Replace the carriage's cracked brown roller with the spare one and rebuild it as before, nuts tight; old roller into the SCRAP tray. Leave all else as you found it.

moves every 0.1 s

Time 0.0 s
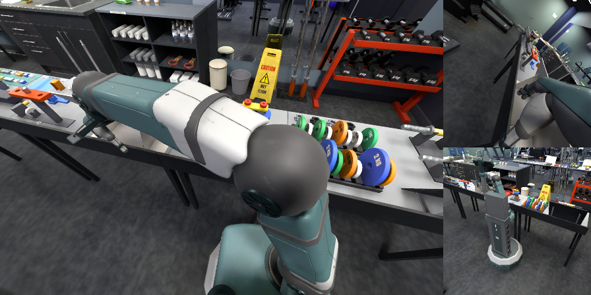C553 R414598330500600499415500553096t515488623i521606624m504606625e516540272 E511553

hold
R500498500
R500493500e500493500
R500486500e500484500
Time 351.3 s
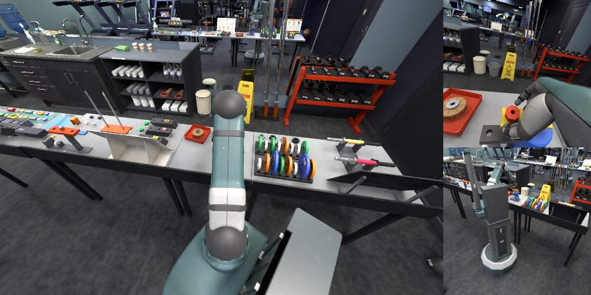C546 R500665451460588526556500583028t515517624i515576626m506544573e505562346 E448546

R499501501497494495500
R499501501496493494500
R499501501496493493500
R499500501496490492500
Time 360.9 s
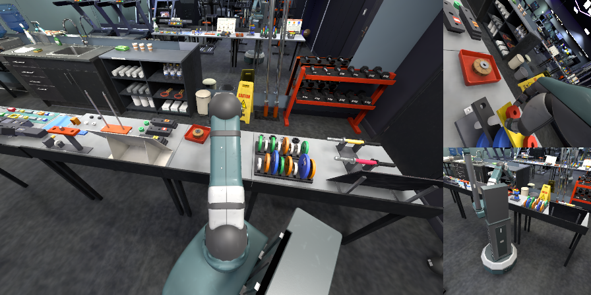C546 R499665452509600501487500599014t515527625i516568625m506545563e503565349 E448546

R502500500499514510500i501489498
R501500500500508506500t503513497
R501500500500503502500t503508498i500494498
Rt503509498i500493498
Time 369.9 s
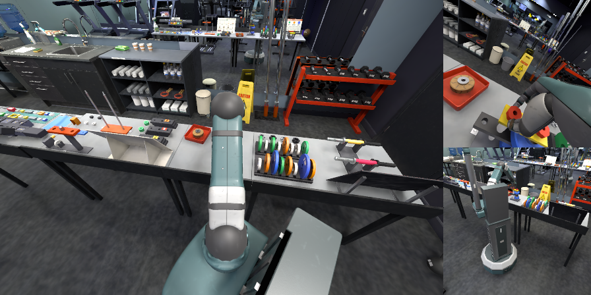C546 R499665452479597507530500595011t510529624i515565625m507545562e504564348 E448546

hold
R504501498502507505500t512529489
R505501497504513510500
R505501497505515512500
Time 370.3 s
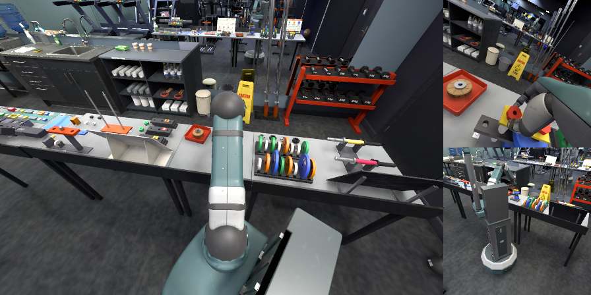C546 R499665452473596511538500592011t510529624i515565625m507545562e505563347 E448546

R504501497506515512500
R504501496505512510500t513529489i505470488
R504502497504510508500
R504502497504509508500t515528489
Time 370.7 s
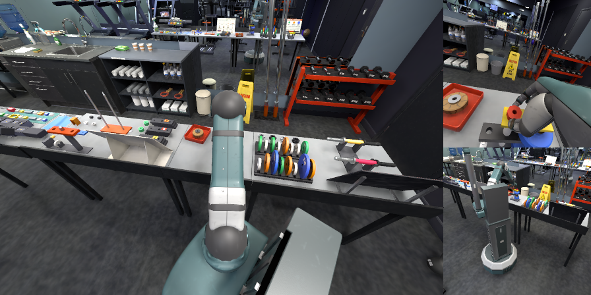C546 R499665452462590523553500585011t509530623i517566626m507545562e505562346 E448546

R504501498505508507500
R504502498506508507500
R504502498506508508500t516527490i503468486
R504502498506508509500
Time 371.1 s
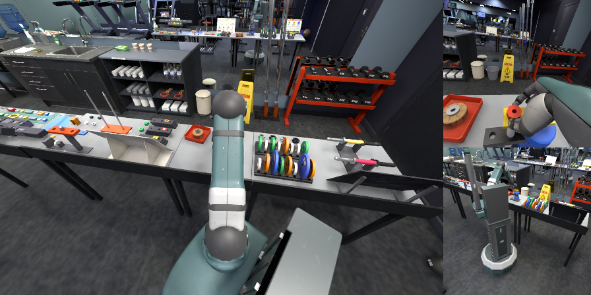C546 R499665451456583534561500579010t509531623i517567626m507545562e505562346 E448546

R504502498506508508500
R504502498504505506500t517527489i505469487
hold
hold
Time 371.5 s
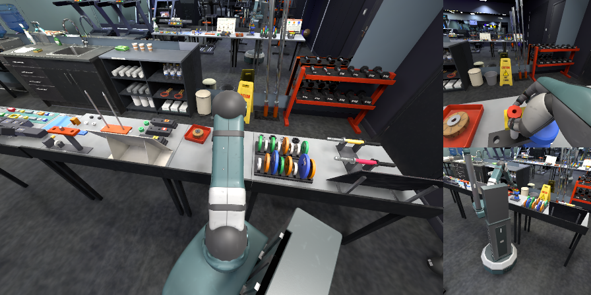C546 R499666451453578542566500575011t510530623i516567626m507545562e505562346 E448546

hold
R503500500498499498500t513521493i502475491
R503498500496497496500t505507499i500491498
R502498501495495494500t500499500i500501500
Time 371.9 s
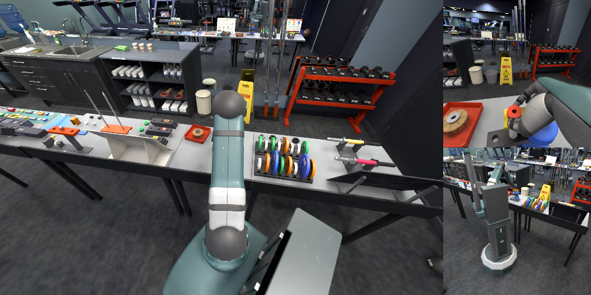C546 R499665451454580538564500577012t510530623i516568626m507545562e505562346 E448546

R502498501494494493500t500497500i501503500
R502498501494494493500t501495500i501505500
R502497501495494494500t503488500i500509499m500499505
R501498501t504490501i499507499m500499506
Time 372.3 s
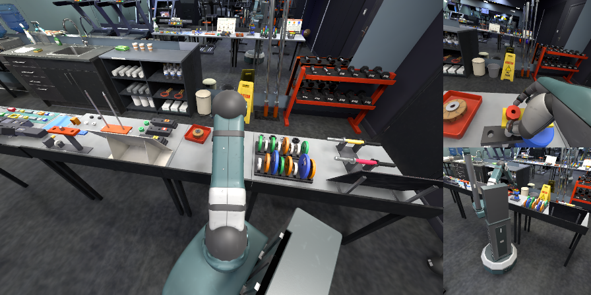C546 R500665451460587528557500582021t511523623i517574626m507544564e505562346 E448546

R501499501499499499500t503494501i499503499m500500507
Rm500500506
R500500500t501500500i499499500m499500505
Rt501500500
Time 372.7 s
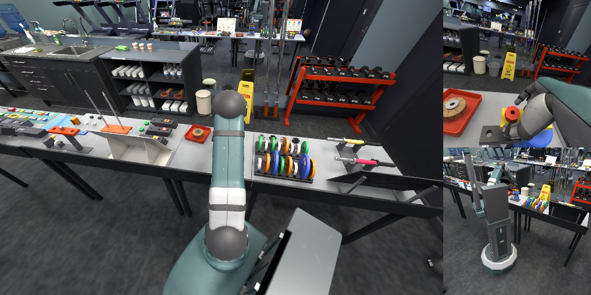C546 R500665451460588527556500583028t514517624i516577625m506544572e505562346 E448546

Rm500500502
R499500500
hold
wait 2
R499500500498497497500
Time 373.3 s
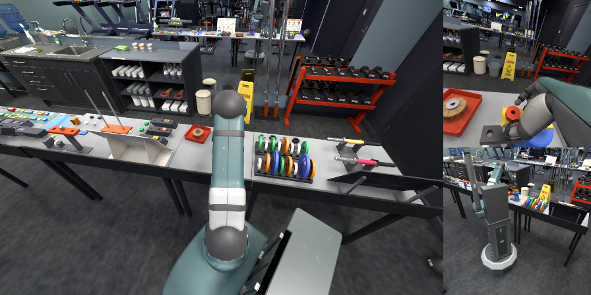C546 R500665451461588526556501583028t515517624i515577625m506544574e505562346 E448546

R499501501497494494500
R499501501496493493500
R499501501496492493500
R499500501496490491500
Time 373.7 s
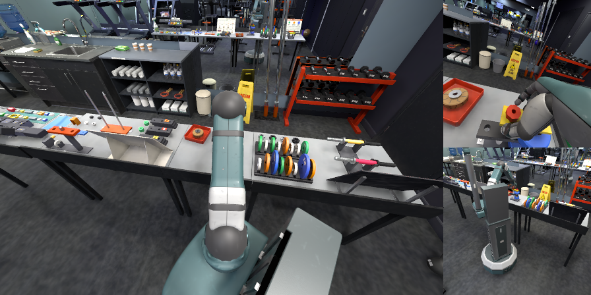C546 R500666451467593517546500589028t515517624i515577625m506544574e505563347 E448546

R498499502495488490500
R498499502495486489500
R498499501496486489500
R498499501497486489500
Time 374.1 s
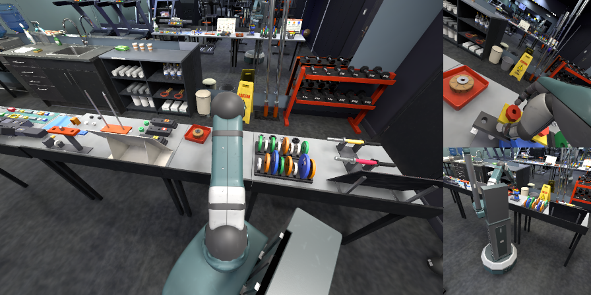C546 R499665452481598505527500596028t515517624i515577625m506544574e504564348 E448546

R498499501498486490500
R498500501498486490500
R498499501499486490500
R498500500499486490500
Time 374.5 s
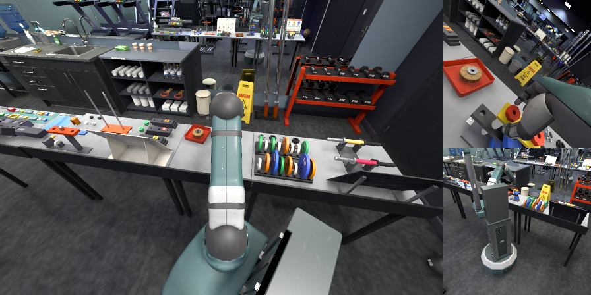C546 R499665452495600501507500600028t515517624i515577625m506544574e504565348 E448546

R498500500499487491500
R498500500500492494500
hold
hold
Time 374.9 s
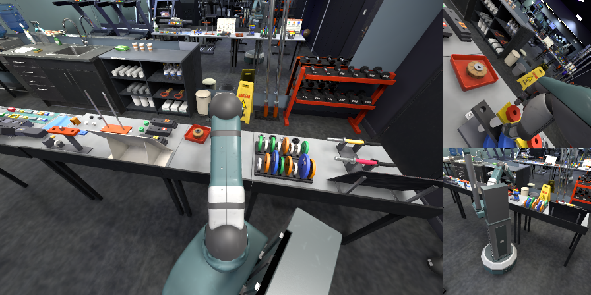C546 R499665452502600500496500600028t515517624i515577625m506544574e503565349 E448546

R500500500500500500500t500505500i500495500
hold
Ri500495500
Rt500504500i500495500
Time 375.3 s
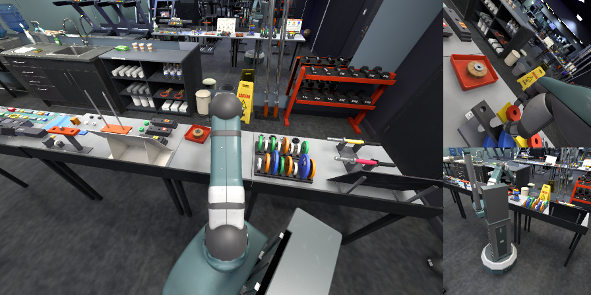C546 R499665452503600500496500600021t515522624i515571625m506544574e503565349 E448546

Ri500495500
Rt500504500i500495500
Rt500504500i500499500
Rt500504500
Rt500505499i501492498
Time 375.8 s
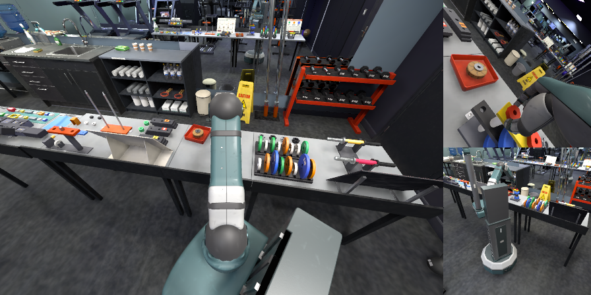C546 R499665452502600500496500600016t515526624i515569626m506544574e503565349 E448546

Rt502515495i503480494m500500497
Rt503526491i505470489
Rt503529489i505469487m500500497
Rt502525491i500474489m500500497
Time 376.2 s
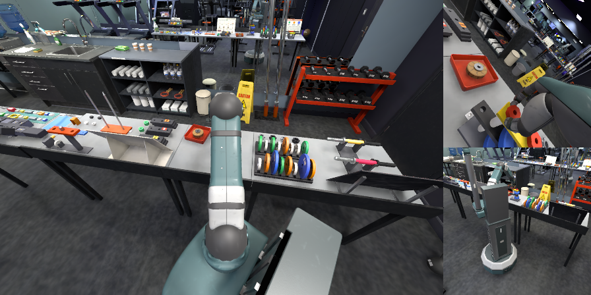C546 R499666452502600500496500600011t516528624i520564625m507544571e503565349 E448546

R500499500t502528490i498473488m500500497
Rm500500497
R503499500t506528489m500500497
R505499499i505474489m500500497
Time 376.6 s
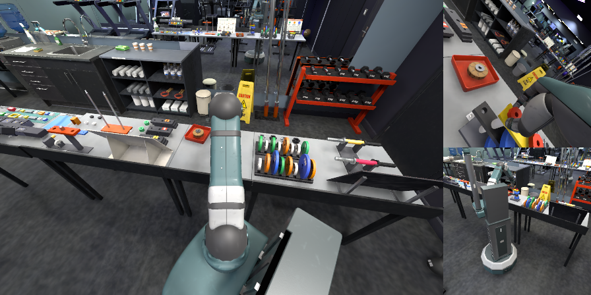C546 R499666452503600500496500600011t515528624i515564625m507544567e503565349 E448546

R505499499500502501500
R506499499500506504500m500500497
R507499499500510507500
R507499499500513509500
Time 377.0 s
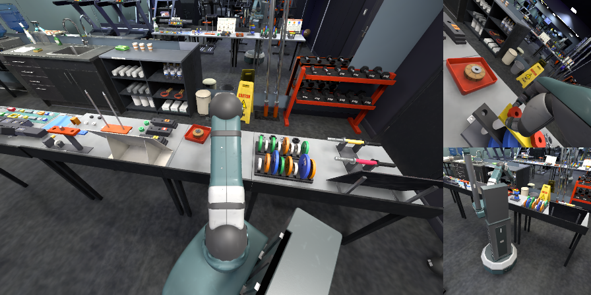C546 R499666452496600500505500600010t515529623i517564625m507544564e503565349 E448546

R507499499501513509500i504473489m500501499
R507499499501513509500
R508499498502513509500
R510499497502514509500
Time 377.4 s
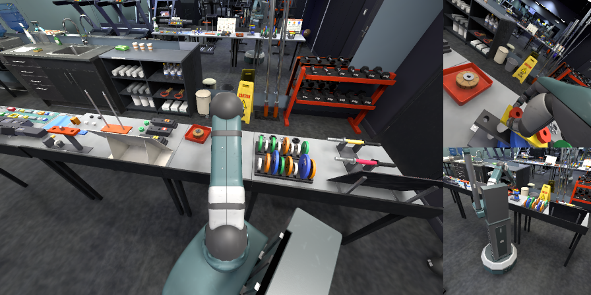C546 R498666452483599504523500597010t512530623i515564625m507545563e504565348 E448546

R510499497502514510500
R510500497503514510500
R511500496503513509500t510526490
R511500496502509506500
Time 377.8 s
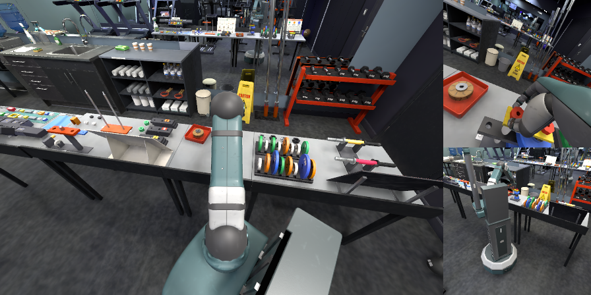C546 R498666452472595512539500592009t510530623i516564625m507545563e505564347 E448546

Rt507525491i504473488
R510499497
hold
Rt505519494i500478491
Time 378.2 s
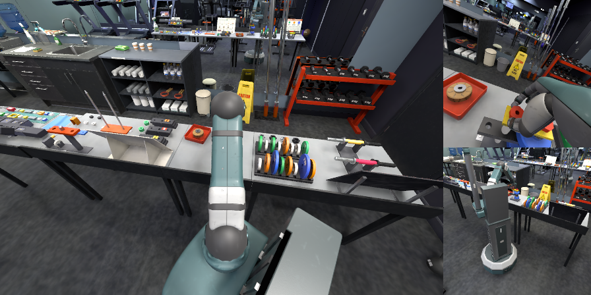C546 R499666452471595513540500592009t511530623i520563625m507545563e505563347 E448546

R507498499499499499500t501507498i499493498
R506497499499496497500t499499500i499501500
R506497499498492493500t499497500i499503500
R505496500497490491500t499496500i500504500
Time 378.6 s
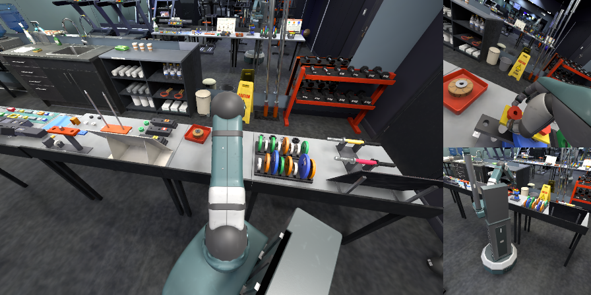C546 R499665452477597508532500595015t511527623i519568626m507545563e504564347 E448546

R503497500498493494500t502489500i499510499m500499505
R500499500499497498500t504488501i498511500m500498507
Rt503493501i496506500m500498507
Rt502498501m500500506
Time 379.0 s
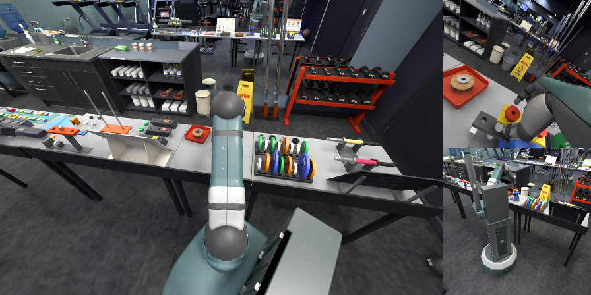C546 R499665452480598506528500596029t514516624i516578626m507542570e504564347 E448546

R501500500500499499500t501501500
R500501500499495496500t501501500m500501503
R499502501498490492500
R499502501498487490500
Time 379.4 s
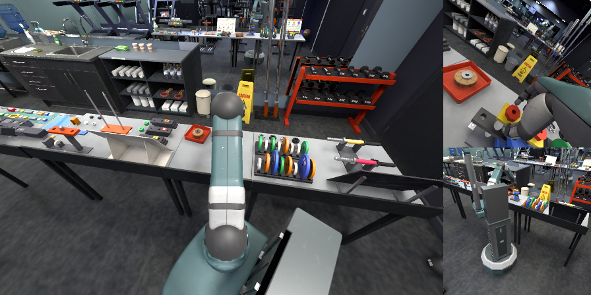C546 R500665452487599502518500598028t515517624i515577625m507544574e504564348 E448546

R498500501499487490500
R498499500499487491500
R498499500500487491500
R498500500500487491500
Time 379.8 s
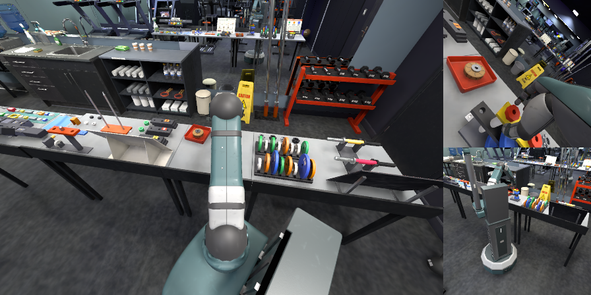C546 R500665452501600500498500600028t515517624i515577625m507544574e503565349 E448546

R498500500500487491500
R498500500501486490500
R498500499501487491500
R499500499501492495500
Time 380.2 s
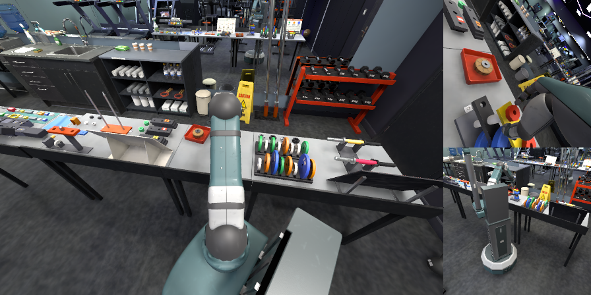C546 R499665452514599503480500598028t515517624i515577625m507544574e502565349 E448546

hold
hold
R500500500500500500500t501505500i500495500
hold
Rt500504500i500495500
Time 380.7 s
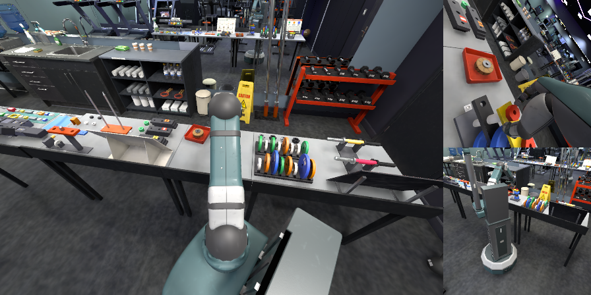C546 R499665452515599503479500598023t515520624i515573626m507544574e502565349 E448546

Rt500504500i500495500
Ri500495500
Rt500504500i500495500
Rt500504500i500499500
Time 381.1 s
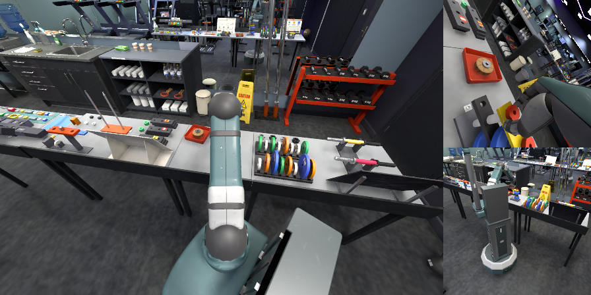C546 R499665452515599503479500598017t515524624i515569626m507544574e502565348 E448546

R500500500t500504500
Rt500499500i500498499
Rt500509498i501486497m500500499
Rt502521494i503476493m500500497
Rt503529489i505470488
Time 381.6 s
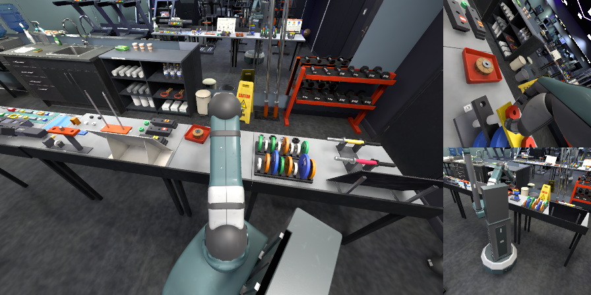C546 R499665452515599503479500598013t515527624i515566625m507544572e502565348 E448546

Rm500500497
Rt504529489i505471488m500500497
Rm500500497
Rm500500497
hold
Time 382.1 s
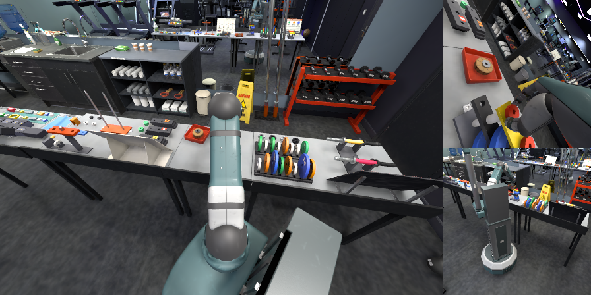C546 R499665452515599503479500598012t516528624i521566626m507544568e502565349 E448546

R499500499500501501500m500500497
R499500500499506504500
R500500500498511508500t503528490m500500497
R500500500498514510500
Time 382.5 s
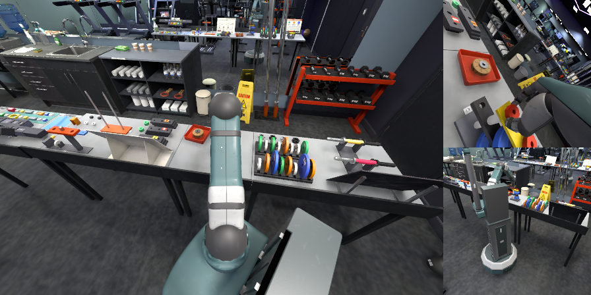C546 R500665452509600501487500599011t515528624i521566626m507544565e503565349 E448546

R501500500499515511500t505528489i499471487m500501498
R501499500500515511500
R502499499500515511500t510528489
R503499499501515511500
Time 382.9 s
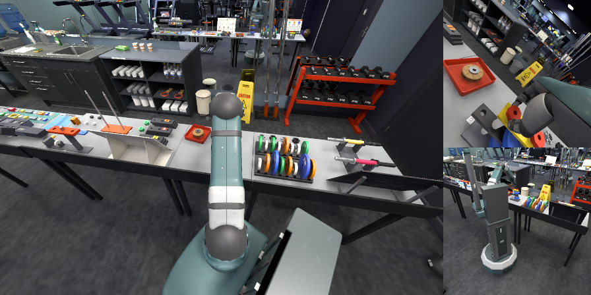C546 R499666452493600501509500600012t509528623i518566625m507545563e504565348 E448546

R505500499502514510500t515529489i502471488
R505500499501509506500
hold
R505499499t509527490
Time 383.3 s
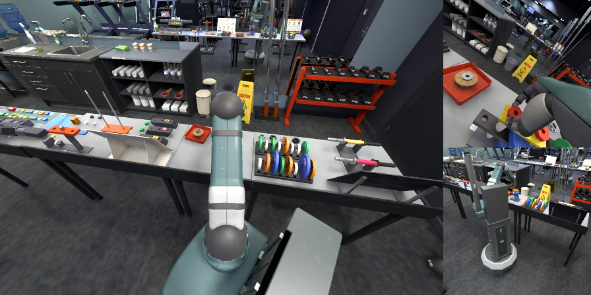C546 R499666452484599503522500598011t515529623i519565625m507545563e504565348 E448546

R505499499500501500500
Rt507521493i501477491
R505498499500499499500t502507498i499492498
R504497499499497497500t500499500i500501500
R503497500499493495500t500497500i500503500
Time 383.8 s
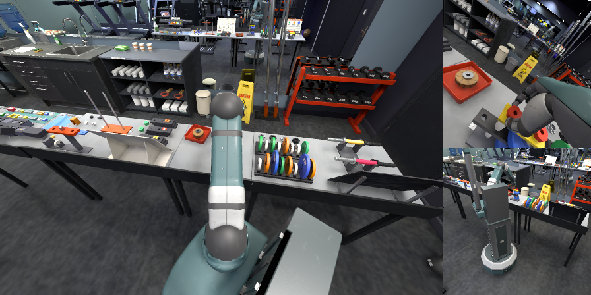C546 R499665452487599502518500598014t515527624i519568626m507545563e504564348 E448546

R503497500499491493500t499495500i500504500
R501497500499491494500t499486500i498513500m500499505
R499496500499494495500t499491500i497509499m500498507
R499490500500497498500t500484500i497516499m500499507
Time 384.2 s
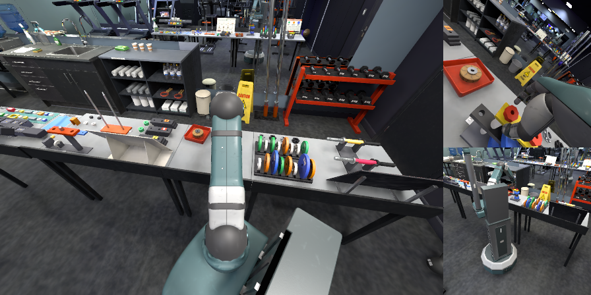C546 R500664452495600500508500600030t514516624i517579625m507543568e504564348 E448546

R499484499500499499500t500478501i498522500m499500506
R499476495t501474499i500525498
R498471488500499500500i500515497m500500503
R496473475500498499500
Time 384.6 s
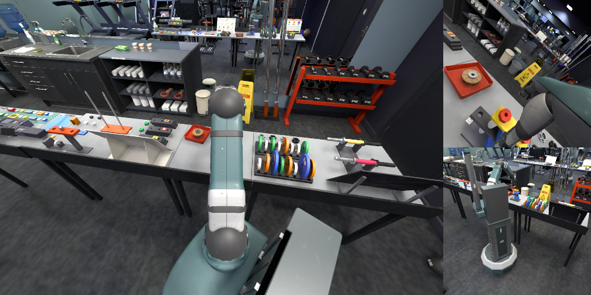C546 R499653448495600501506500600068t515489623i516602625m506543574e503559343 E448546

R493477464500496498500
R492480458500495498500
R492481457499496498500
R493483460499496498500
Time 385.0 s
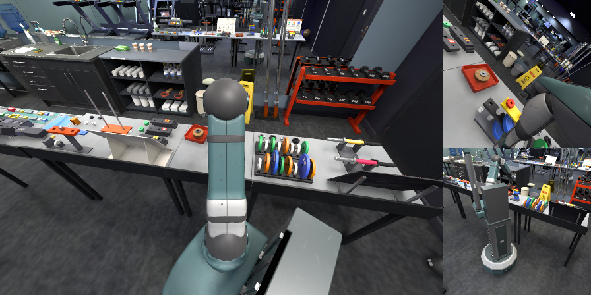C546 R496645431498600501500499600069t515488623i516601625m507543574e502547329 E448546

R493485463499496498500
R494488471499497499500
R496492480499498499500
R498496491
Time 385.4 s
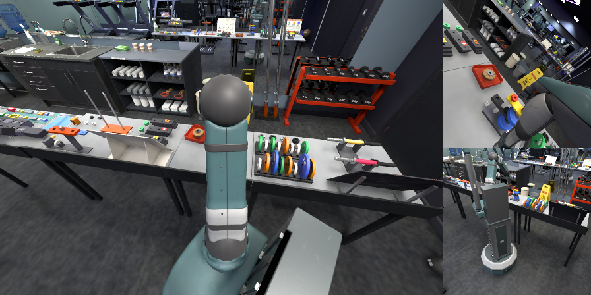C546 R494640420500600500496500600069t515488623i516601625m507543574e502540317 E448546

hold
hold
R500500500
hold
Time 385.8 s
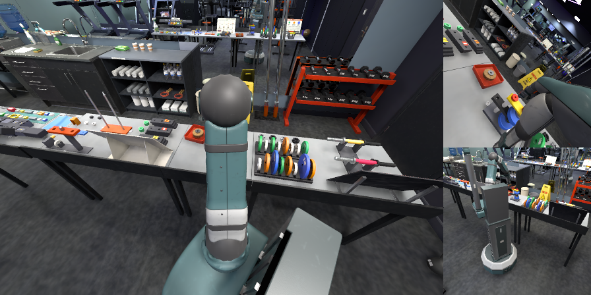C546 R494640420500600500496500600069t515488623i516601625m507543574e502540317 E448546

hold
hold
hold
hold
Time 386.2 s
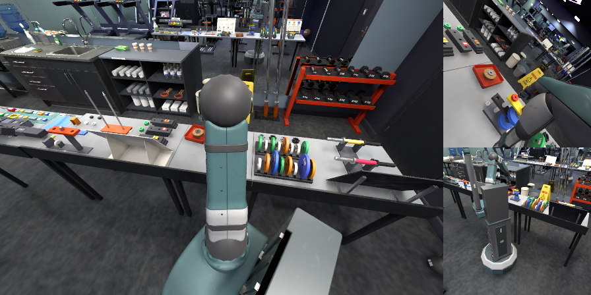C546 R494640420500600500496500600069t515488623i516601625m507543574e502540317 E448546

hold
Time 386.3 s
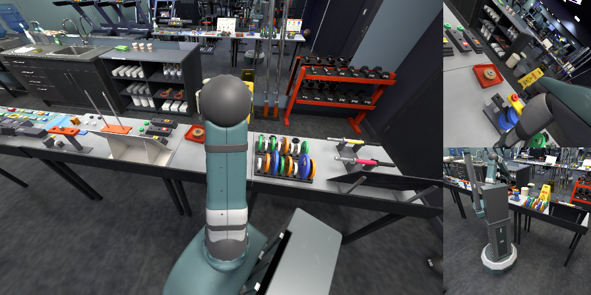C546 R494640420500600500496500600069t515488623i516601625m507543574e502540317 E448546

hold
hold
hold
hold
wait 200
done
